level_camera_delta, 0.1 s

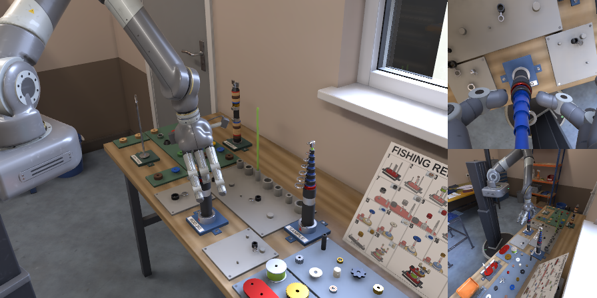R -83 600 999, 15 99 2, 21 -1 -98, 39, tips 0 -32 158, 30 112 166, 0 30 161, -30 113 166. Base. Camera 763, -2 46 89, 100 4 0

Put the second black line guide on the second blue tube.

R500499500500500500502t500499500i500511492m500501499r500510492 B500500500
